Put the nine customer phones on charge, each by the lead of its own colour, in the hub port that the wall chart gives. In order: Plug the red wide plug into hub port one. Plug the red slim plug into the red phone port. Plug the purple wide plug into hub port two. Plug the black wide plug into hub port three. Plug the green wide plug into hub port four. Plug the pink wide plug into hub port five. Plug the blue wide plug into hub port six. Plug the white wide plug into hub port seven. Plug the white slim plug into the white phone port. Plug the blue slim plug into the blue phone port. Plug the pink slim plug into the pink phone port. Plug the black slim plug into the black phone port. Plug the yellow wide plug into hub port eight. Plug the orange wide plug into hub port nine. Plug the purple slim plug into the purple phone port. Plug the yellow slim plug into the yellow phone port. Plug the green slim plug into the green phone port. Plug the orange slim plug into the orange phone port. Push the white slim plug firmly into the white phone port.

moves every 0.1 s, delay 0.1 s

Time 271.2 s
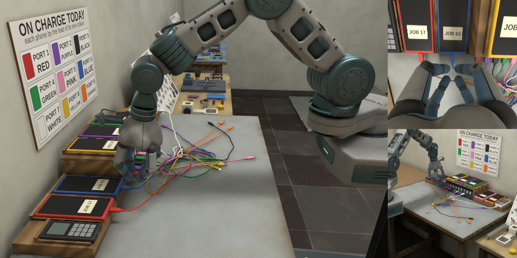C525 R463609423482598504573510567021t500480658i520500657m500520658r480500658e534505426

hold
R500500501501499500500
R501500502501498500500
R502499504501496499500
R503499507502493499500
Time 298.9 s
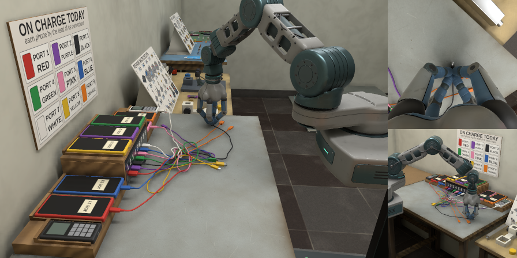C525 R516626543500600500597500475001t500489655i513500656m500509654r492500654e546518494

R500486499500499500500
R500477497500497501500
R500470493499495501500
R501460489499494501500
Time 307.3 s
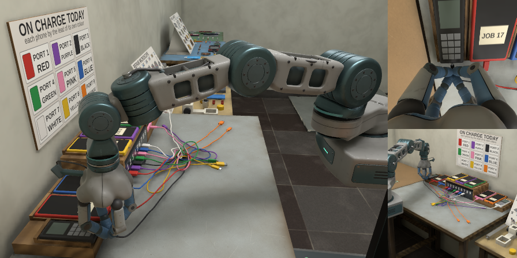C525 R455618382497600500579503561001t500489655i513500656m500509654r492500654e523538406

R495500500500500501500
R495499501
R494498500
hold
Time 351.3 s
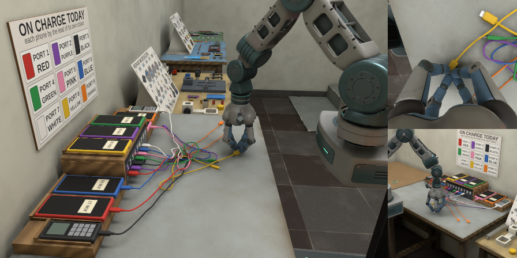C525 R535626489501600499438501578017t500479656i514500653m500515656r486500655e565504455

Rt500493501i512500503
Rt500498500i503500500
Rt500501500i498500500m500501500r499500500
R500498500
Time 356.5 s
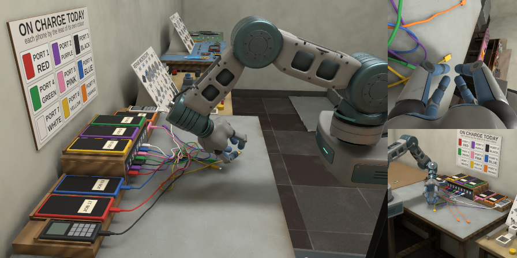C525 R530618472558564551581455463022t500479657i520500657m500520657r480500657e531528422

hold
hold
R503502511499501500500
R505504520499501499500
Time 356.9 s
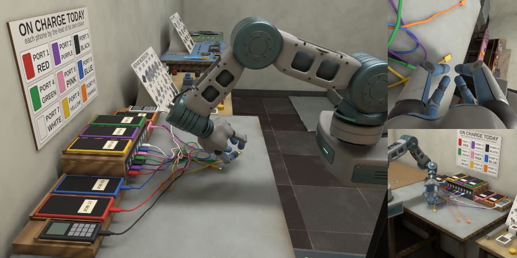C525 R530618473558563551581455463022t500479657i520500657m500520657r480500657e530528422

R505505521499501499500
R504505515500501500500
R503504510
R502505506
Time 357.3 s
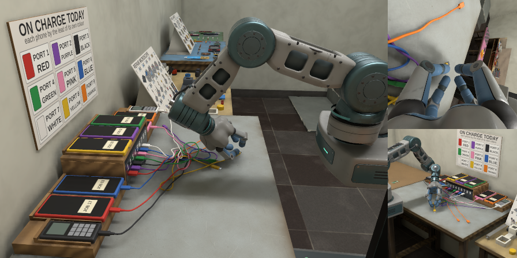C525 R532620480560563549580454461022t500479657i520500657m500520657r480500657e529529428

R500507503500500500500
R500507501
R500507500
R500506500t500505500i496500500m500496500r505500500
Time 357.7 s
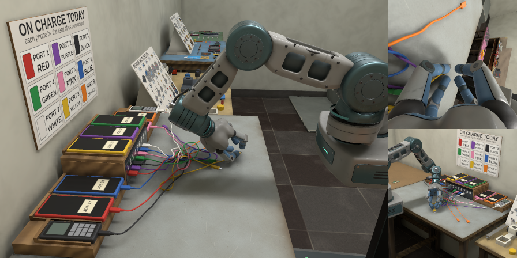C525 R533623482560563549580454461022t500479657i520500657m500520657r480500657e528531429

R500504500
R500502500t500505500i496500500m500496500
R500502500t500501500i496500500m500496500r505500500
Ri496500500m500496500
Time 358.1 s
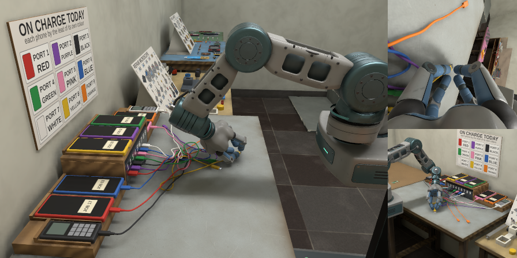C525 R532624482560563549580454461015t500482658i517500657m500516657r483500658e528532429

Ri496500500m500496500r506500499
Ri496500500m500495500r506500499
Ri496500500m500495500r501500499
Rt500501499i495500500m500495500
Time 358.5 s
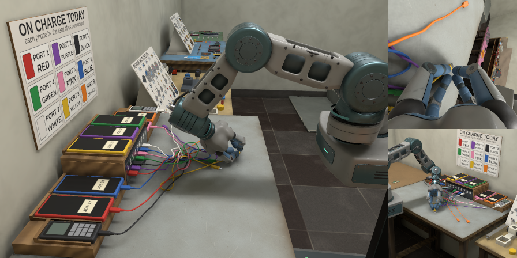C525 R532624481560563549580454461011t500482658i513500657m500512658r486500658e528532429

R501500501i495500500m500495500r500500499
R501497501i494500499m500494499
R500492501t500506497i492500495m500491495r508500496
R500486500t500515492i478500485m500477485r522500487
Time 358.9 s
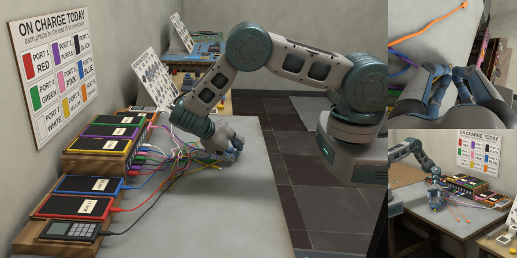C525 R533623482560563549580454461009t500482658i511500659m500510659r485500658e528532429

R500483500t500523486i468500475m500467474r533500477
R500483500t500518490i475500483m500475482r526500484
R500488500t500513494i483500490m500483489r519500490
hold
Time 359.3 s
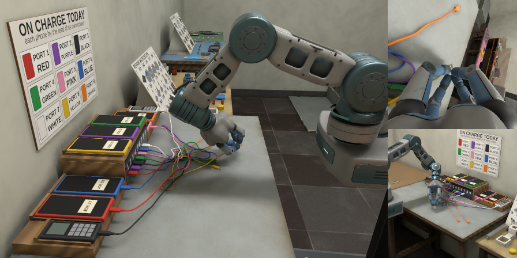C525 R532616482560563549580454461007t500482657i509500657m500508657r485500658e530527429

hold
hold
hold
R499498504500495500500
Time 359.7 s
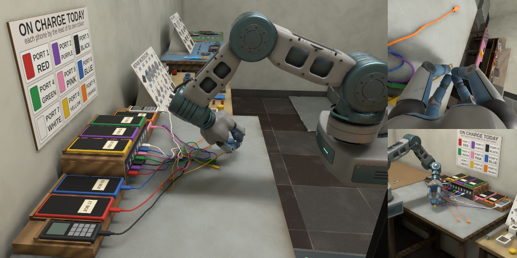C525 R533616482560563549580454461008t500482658i509500657m500509657r486500658e530526429

R497495508500490500500
R495493511499486501500
R494491514499483501500
R493491514499481501500
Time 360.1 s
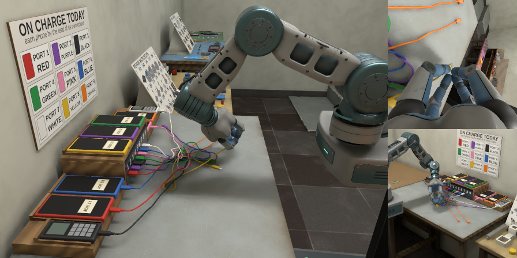C525 R531614486551564558585455475008t500481658i509500657m500509657r486500657e532523428

R492492512500481501500t500516491i479500486m500479486r521500487
R491493510500481501500t500519489i476500483m500475483r525500484
R489495508499481501500t500521488i473500481m500472480r528500481
R487496506499481501500t500524486i470500478m500469477r531500479
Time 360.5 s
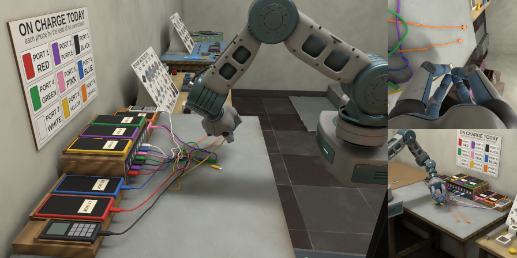C525 R526610491532565569590455500008t500481658i509500657m500508657r487500657e539516426

R485496504499481501500t500527484i467500474m500466473r533500475
R483497502499481501500t500528483i466500473m500465472r533500475
R483498502499481501500e513493498
R482498502499481501500
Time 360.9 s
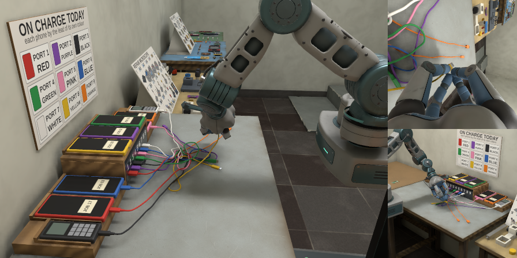C525 R519609493511566574586457526009t500480658i509500657m500508657r490500655e544511425

R482498501499481501500
R482499501499481501500t500526484i469500476m500468475r528500479
R483499502499482500500t500527484i468500475m500466474r529500478
R483498502499482500500t500525486i471500478m500469477r526500481
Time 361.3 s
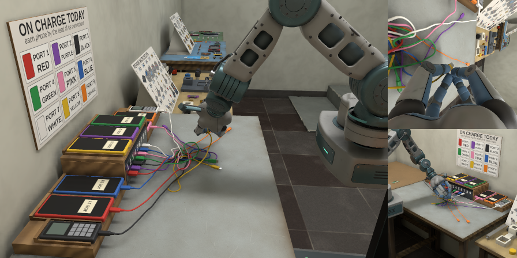C525 R511609493490567573576458550009t500480658i509500657m500509657r491500655e549508426

R482498502499481500500t500527484i468500475m500466474r529500478
R482499502498481501500t500528483i466500473m500465472r531500476
R482499503498481501500
R482499502499481500500
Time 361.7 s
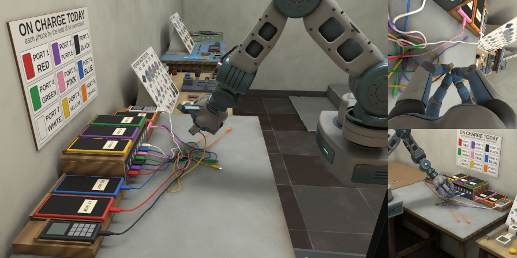C525 R502608494470568566559459569009t500480658i508500657m500509657r491500655e552504430

R482499502499481500500
R482500502498481500500
R481502502498481499500
R480504501498481499500
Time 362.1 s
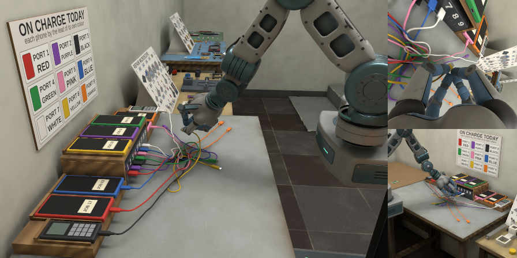C525 R494608494453570555537459583009t500480658i508500657m500509657r491500655e554501437

R480506500498481500500e501502524
R479507500498481500500e498506525
R478508500499480500500e496507527
R478509500499480500500e493509529
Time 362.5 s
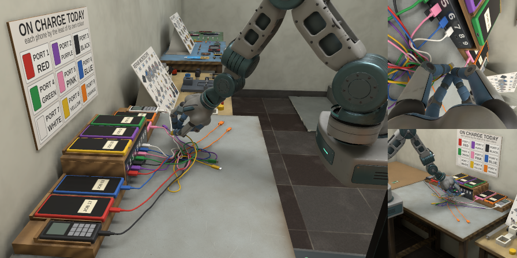C525 R485610494441571539512461591009t500480658i508500656m500509657r491500655e554502447

R478511500498481499500e492511528
R478511499498481499500
R480510498498482499500
R484508499499486500500
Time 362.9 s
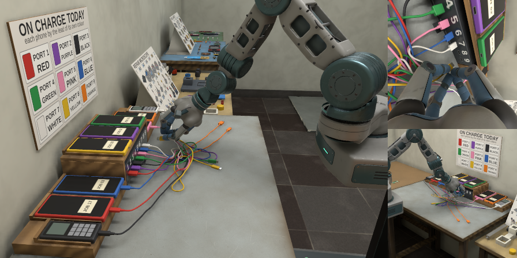C525 R475615493434572520487462591009t500480658i508500656m500509657r491500655e550506458

R489505499499490500500
R494503498499494500500t500526485i469500477m500467475r527500480
Rt500521489i476500484m500475483r520500487
Rt500515493i484500490m500483489r512500493
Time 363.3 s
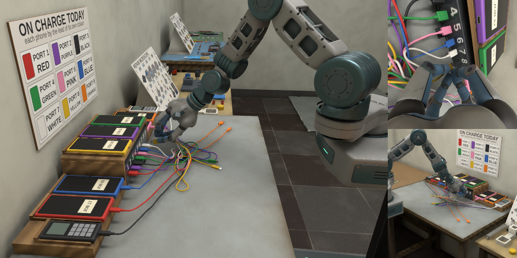C525 R471616493432572511475462589010t500480658i508500657m500509657r491500655e548509464

hold
Rm500482489
hold
R500501500
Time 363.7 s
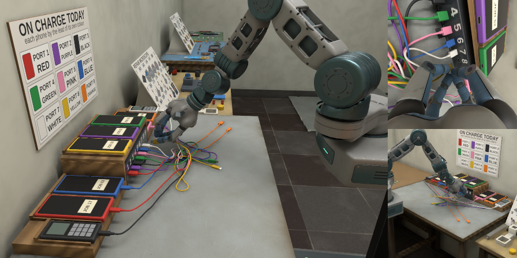C525 R471616493432572511475462589010t500480659i509500657m500510658r491500655e547510465

hold
hold
hold
hold
R499501502495500501500
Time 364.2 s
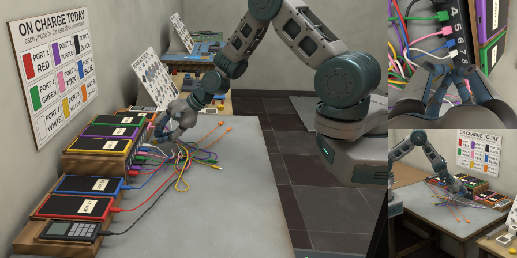C525 R471617493432572511475463589010t500480659i509500657m500510658r491500655e547510465

R498501503490500502500
R498501505488500503500t500517492i482500489m500480488r515500492
R498501504488499504500t500515493i483500490m500481489r513500493
R498501503488499504500t500518491i480500487m500478486r517500490
